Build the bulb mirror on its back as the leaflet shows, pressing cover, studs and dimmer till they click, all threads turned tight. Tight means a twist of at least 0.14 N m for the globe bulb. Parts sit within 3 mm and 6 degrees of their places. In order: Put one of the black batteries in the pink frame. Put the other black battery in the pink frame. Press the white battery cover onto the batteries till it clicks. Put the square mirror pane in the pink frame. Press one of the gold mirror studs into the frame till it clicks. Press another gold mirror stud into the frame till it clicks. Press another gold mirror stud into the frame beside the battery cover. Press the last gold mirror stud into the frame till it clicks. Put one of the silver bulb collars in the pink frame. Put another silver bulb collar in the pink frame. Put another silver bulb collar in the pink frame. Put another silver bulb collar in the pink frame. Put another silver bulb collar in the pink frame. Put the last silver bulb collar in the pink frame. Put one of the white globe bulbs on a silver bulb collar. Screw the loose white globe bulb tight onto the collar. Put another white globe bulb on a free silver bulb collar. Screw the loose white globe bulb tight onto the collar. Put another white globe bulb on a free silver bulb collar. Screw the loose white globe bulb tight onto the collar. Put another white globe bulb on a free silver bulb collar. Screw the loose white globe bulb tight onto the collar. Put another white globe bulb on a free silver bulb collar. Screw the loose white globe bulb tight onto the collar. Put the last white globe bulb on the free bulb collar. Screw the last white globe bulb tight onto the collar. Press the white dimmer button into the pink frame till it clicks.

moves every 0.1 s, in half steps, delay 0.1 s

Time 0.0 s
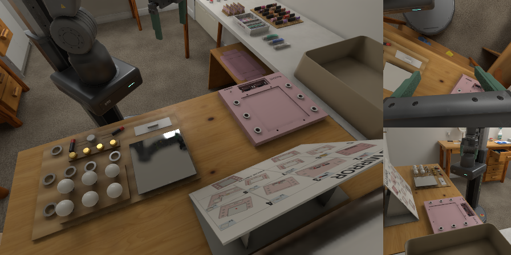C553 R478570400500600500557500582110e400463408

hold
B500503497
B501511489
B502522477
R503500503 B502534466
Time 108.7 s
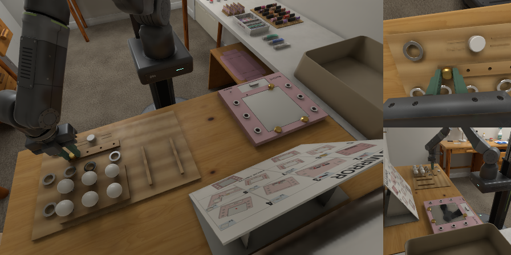C553 R395632320500600500594500535022e428503370

R501460503
R512438508
R530428517
R565442531
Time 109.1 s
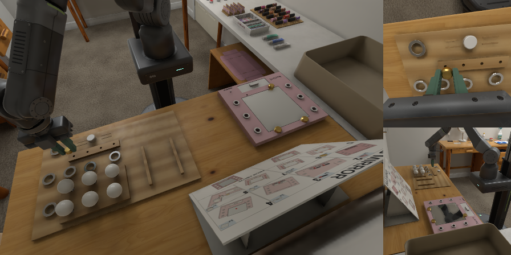C553 R396622321500600499594500535022e430498374

R599466545
R614478550
R617482553
R616488555
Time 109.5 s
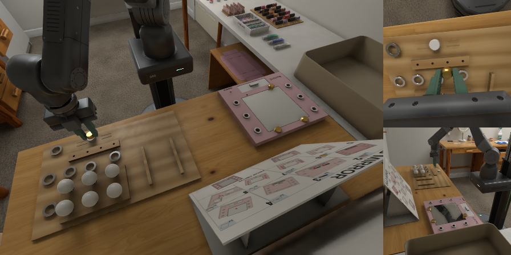C553 R418615330500600499594500535022e442486383

R616494555
R617496553500498500500
R617498553
R617498553
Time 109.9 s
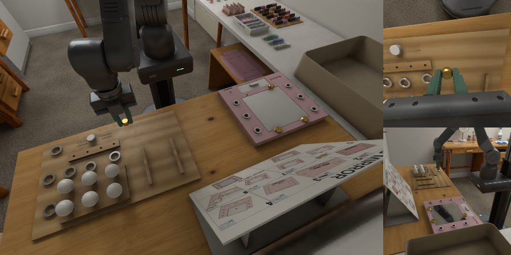C553 R444614341499600499593501536022e456479391

R617498553
R617500553
R618500551501498498500
R618500551
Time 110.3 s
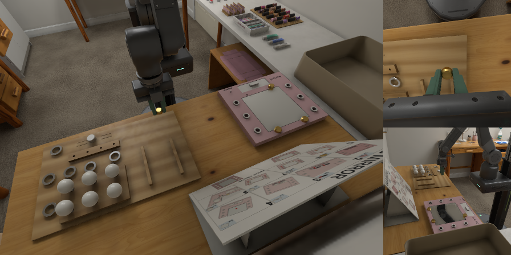C553 R469614353499600499593501536022e470476400

R617498553
R617498553
R617500553
R618500551
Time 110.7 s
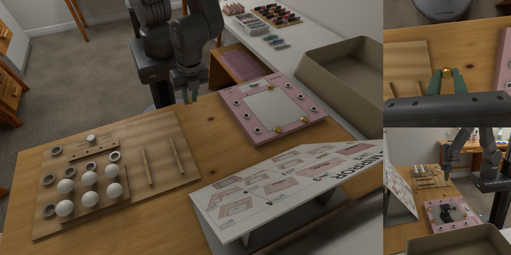C553 R495614364499600499593501537022e483475408

R618498551501498498500
R618498551
R618500551
R616502551
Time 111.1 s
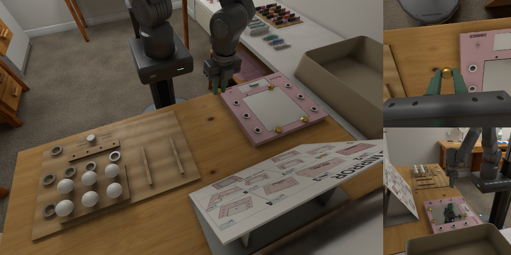C553 R521614375499600499593501537022e495476416

R613504547
R596514540
R576526533
R550526521
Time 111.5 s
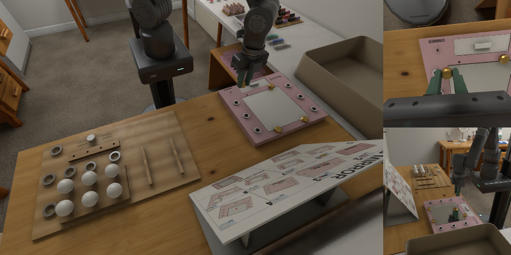C553 R544616385499600499593501537022e507480422

R530520512
R513510505501498498500
hold
hold
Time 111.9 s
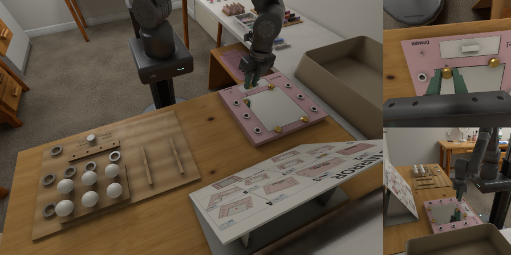C553 R550620388500600500592500538022e513483422

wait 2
R497500501
R497506501
R498518499
R497528497
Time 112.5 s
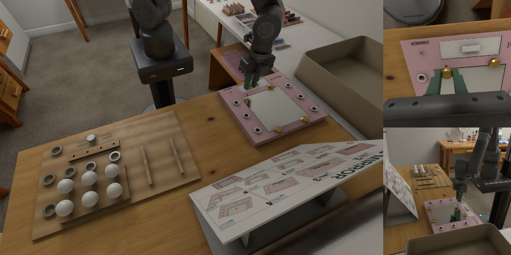C553 R550621388500600500592500538022e514484422

R497530497
R496524499
R497514501
R497508501
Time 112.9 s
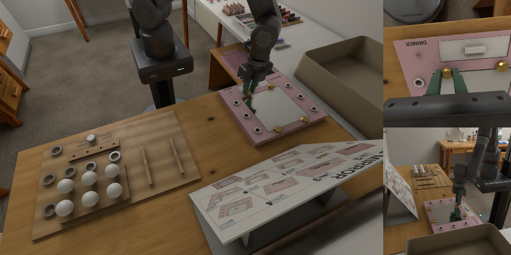C553 R550627387500600500592500538022e518487420

R497506501
R497504501
hold
hold
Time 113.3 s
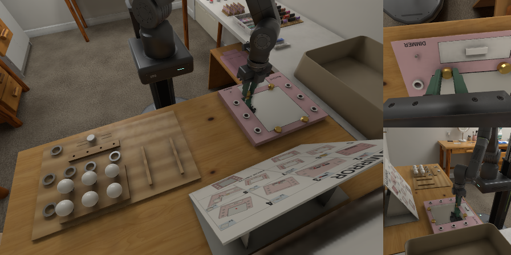C553 R550629387500600500592500538022e519489419

hold
hold
R496500501
hold
R496498501
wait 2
R496500501
R497502501500500500514
hold
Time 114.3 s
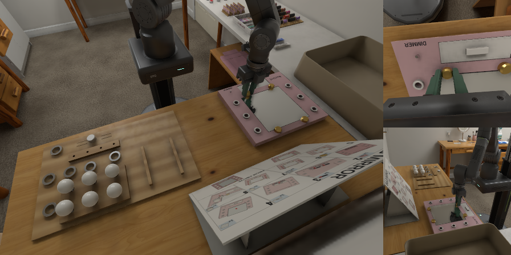C553 R549629387500600500592500538022e519489419

hold
hold
hold
hold
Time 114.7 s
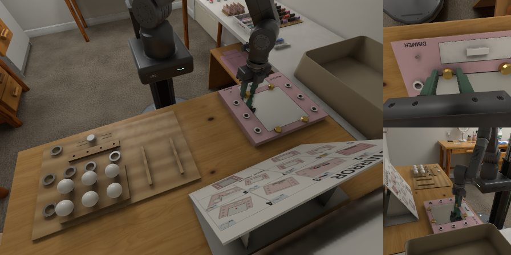C553 R549629387500600500592500538036e519489419

R498498499
R498494499
R497488501
R497484501
R497482501
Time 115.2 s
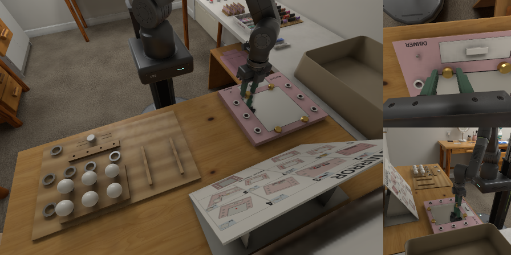C553 R549628387500600500592500538036e519488419

R498488499
hold
hold
R497498501500500500464
hold
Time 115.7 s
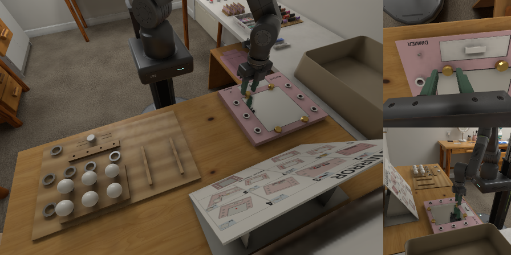C553 R549626387500600500592500538036e517487420

hold
hold
hold
hold
R498500499
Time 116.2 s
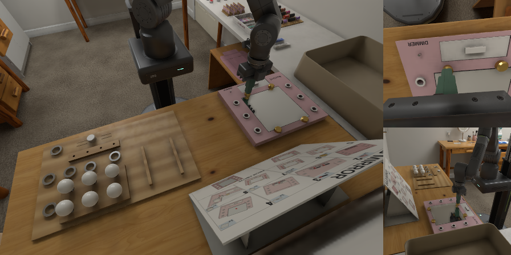C553 R549626387500600500592500538000e517487420

R498506499
R497510501
R497512501
R497518501
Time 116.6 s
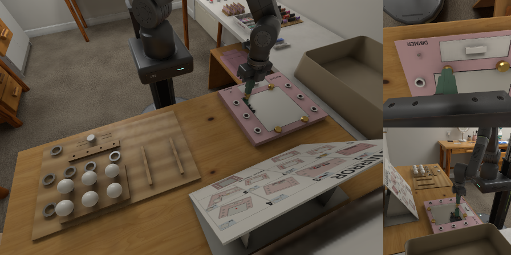C553 R549627387500600500592500538000e518487420

R497524501
R497528501
hold
R497530501
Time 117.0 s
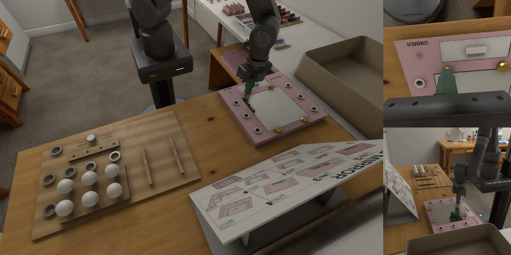C553 R549627387500600499592500538000e518488420

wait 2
R497514501
R497500501
R496482501
R491466497500502500540
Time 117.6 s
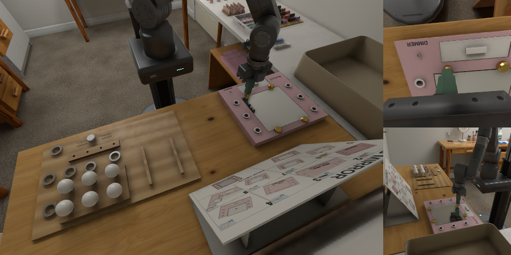C553 R549627387500600500592500538000e518488420

R468464483500502500540
R441470469500500500540
R416476454500500500540
R403482445500500500523
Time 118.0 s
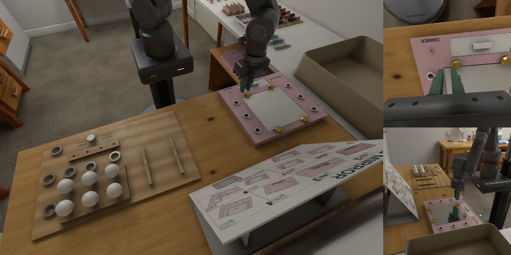C553 R542620383500600500593500537025e510483419

R397488443
R395492442
R393494442500502500500
R392496439
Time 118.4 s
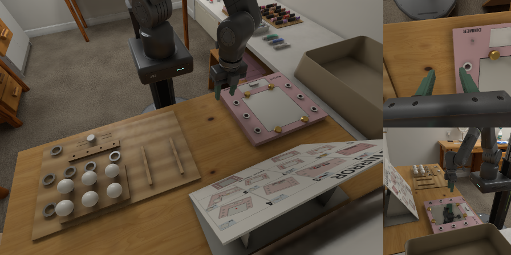C553 R520617371500600500593500537048e498479412

R392498439
R394500440497500501500
R394500440
R393500442
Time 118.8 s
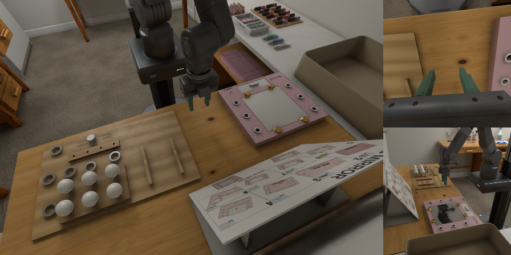C553 R497617358501600500593499537048e486478403

R394498440499502502500
R394498440
R394500440
R394500440
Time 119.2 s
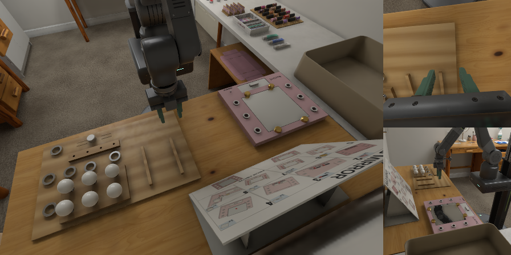C553 R473617345500600500593499536048e474480394

R394500440
R394502440499502502500
R397508443
R404518448
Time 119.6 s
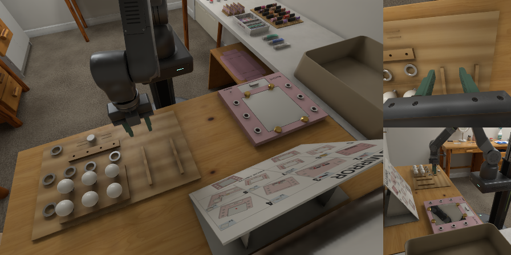C553 R450617332500600500594500535048e461484385

R422528456
R440532466
R461528478
R477520488
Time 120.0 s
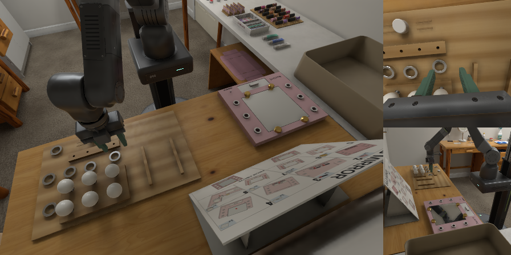C553 R432623322500600501594500535048e451491376

R489510496
hold
hold
hold
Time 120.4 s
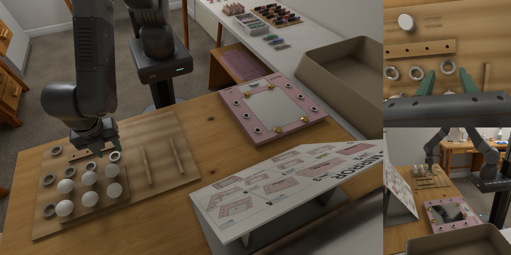C553 R428626320500600500594500535048e449494373

hold
hold
R505498504
hold
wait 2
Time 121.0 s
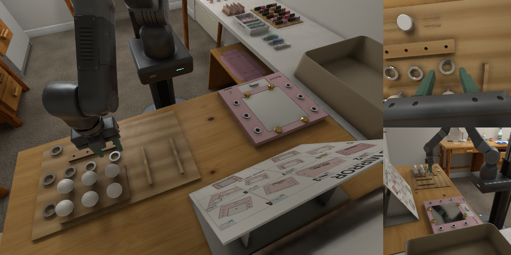C553 R429626320500600500594500535048e450494373

R502514501
R502530501
R499536502
R499534502
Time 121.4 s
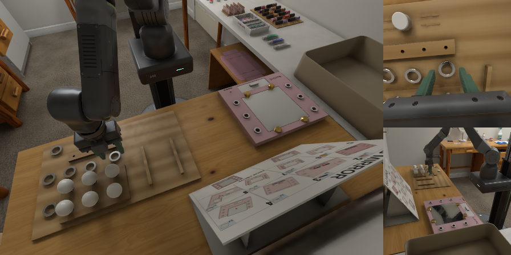C553 R429630320500600500594500535048e450496371

R499522502
R501508503
hold
hold
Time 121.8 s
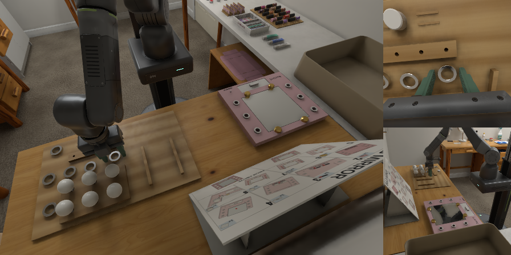C553 R429635320500600500594500535048e449499368

R500498500500500500460
R500498500500500500460
R501498503498500499460
hold
R501498503500500500463
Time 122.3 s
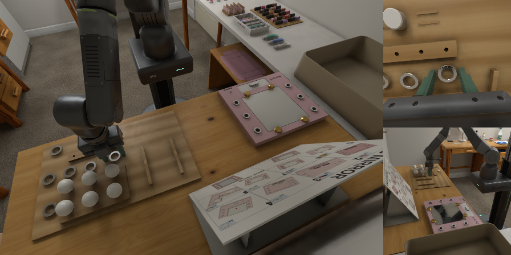C553 R429635320500600500594500535037e449499368

hold
hold
hold
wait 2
R501480503
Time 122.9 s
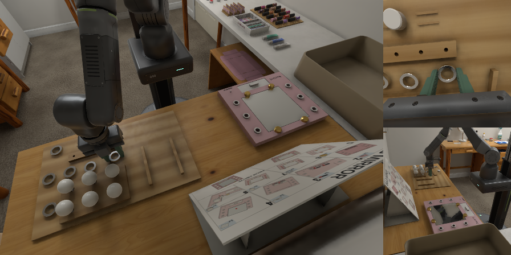C553 R429635320500600500594500535036e449499368

R505460504
R523444508
R544436513498500499500
R579444523496500499500
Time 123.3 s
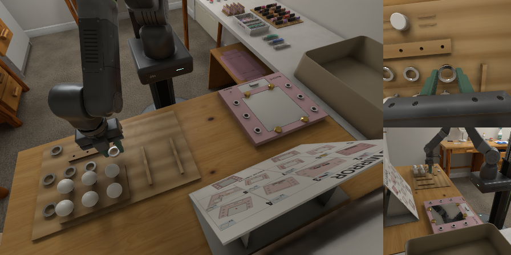C553 R432626321500600500594500535036e451494373

R606458530494500498500
R620470533494498498500
R622476534
R622484534495500496500
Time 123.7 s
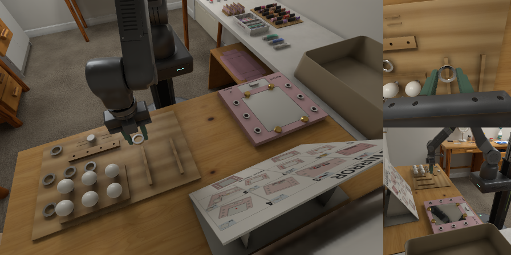C553 R456617327501600496593501536036e462485383

R622492534495500496500
R622496534495500496500
R624498534495498496500
R624498534495498496500
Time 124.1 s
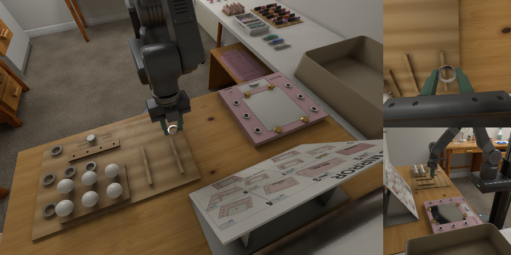C553 R483616334502600492593501535036e476482391

R622498534495500496500
R622500534495500496500
R622500534495498496500
R622498534493498495500
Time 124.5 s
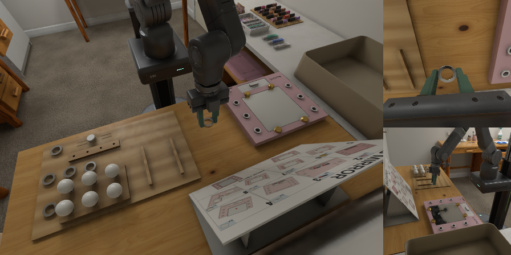C553 R510616341504599488593500536036e489482398

R622498534
R622498534494500498500
R622500534494500498500
R622498534495498496500
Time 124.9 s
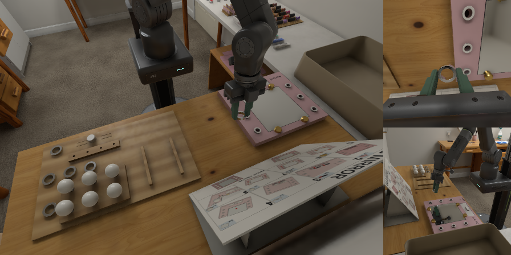C553 R537615348505599484593501536036e503484405

R620498531495498496500
R620498533495498496500
R622498534495500496500
R620498533493500495500
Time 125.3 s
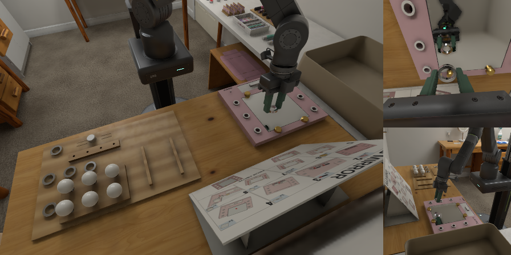C553 R565616355507598480593501537036e516489411

R620498533493498495500
R618498532495498496500
R612502532497500497500
R595514526497500497500
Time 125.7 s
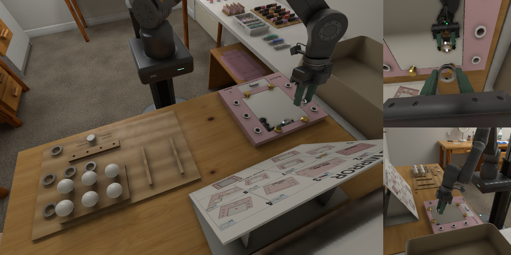C553 R592616362509597476593501538036e528498417

R573524521
R548524514
R528518510
R511510504
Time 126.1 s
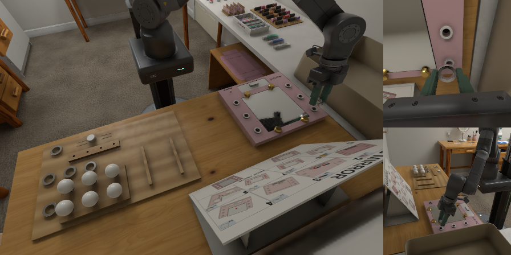C553 R607621366510596475593500538036e538508419

hold
hold
R497496501
hold
hold
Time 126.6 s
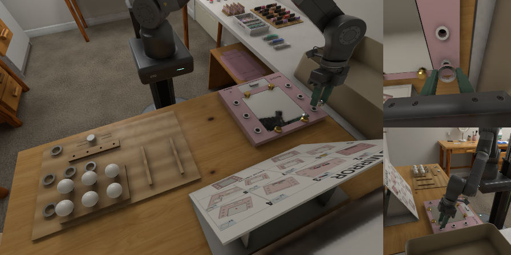C553 R608622366510596475593500538036e539509419

hold
hold
R496498501
R494498500
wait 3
